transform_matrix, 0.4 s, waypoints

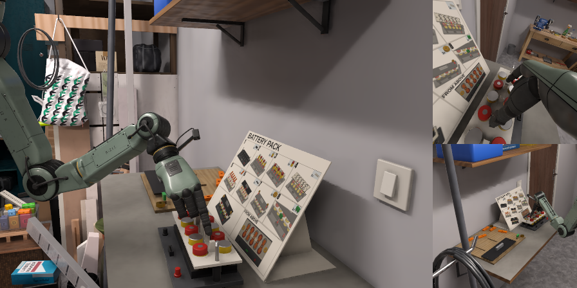R 253 -581 100, 25 -25 -94, -70 -72 1, 74, tips 20 -6 149, 20 119 150, 8 54 75, -14 51 67. Base. Camera -422 -1006 453, 85 49 -20, 50 -87 2
matrix: 0.673 -0.697 0.246 0.253 -0.651 -0.717 -0.249 -0.581 0.350 0.007 -0.937 0.100; gripper: 0.074; thumb: 0.020 -0.006 0.149; index: 0.020 0.119 0.150; middle: 0.008 0.054 0.075; ring: -0.014 0.051 0.067
base: 0.000 0.000 0.000

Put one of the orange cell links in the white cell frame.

matrix: 0.673 -0.697 0.247 0.253 -0.654 -0.717 -0.240 -0.581 0.344 0.000 -0.939 0.117; gripper: 0.079; thumb: 0.020 -0.010 0.148; index: 0.020 0.121 0.149; middle: 0.008 0.053 0.087; ring: -0.013 0.049 0.078
